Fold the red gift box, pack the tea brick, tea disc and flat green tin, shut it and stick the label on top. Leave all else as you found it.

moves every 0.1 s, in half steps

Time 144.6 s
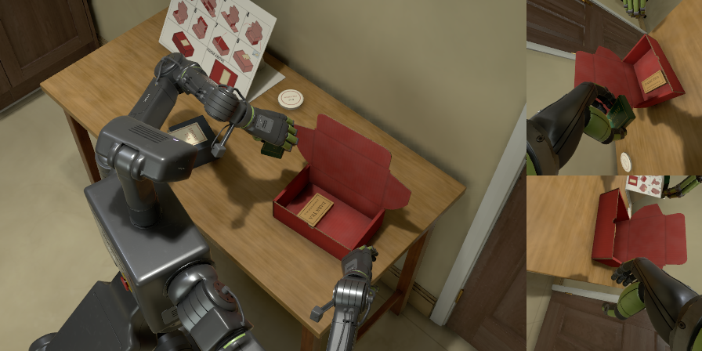C553 R557849433559579518471500596050t515514624i521579625m504579625r488580622l473582609e514812331 L503819511516588544407500536050t515486625i521422625m504422626r487429622l473427609e436804561

L573530434500518500500
L574534438500518498500
L575536442500518498500e559514464
L573540444500518498500
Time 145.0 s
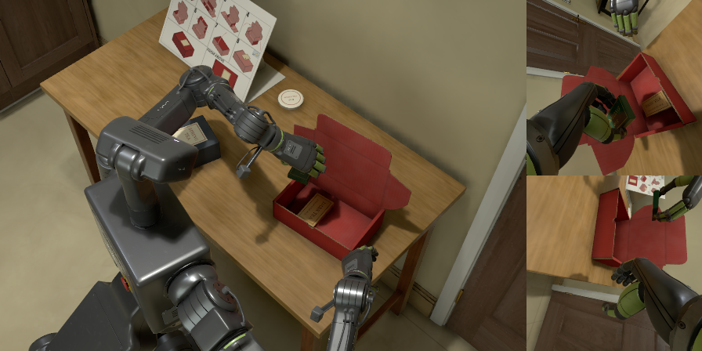C553 R557849433559579518471500596050t515514624i521579625m504579625r488580622l473582609e514812331 L519826499521589542411499546050t515486625i521422625m504422626r487429622l473427609e452808552

L572544446500516498500
L573550450500516498500
L572556455500518498500
L561566463500516498500
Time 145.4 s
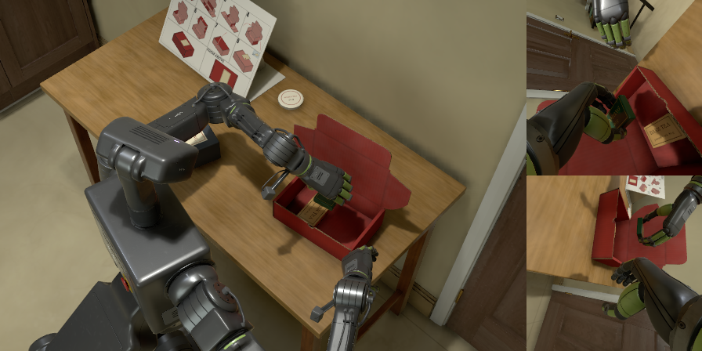C553 R557849433559579518471500596050t515514624i521579625m504579625r488580622l473582609e514812331 L535837487526588539418499557050t515486625i521422625m504422626r487429622l473427609e463814543

L549574474499514496500
L532578488499510496500
L515578501
L503578505
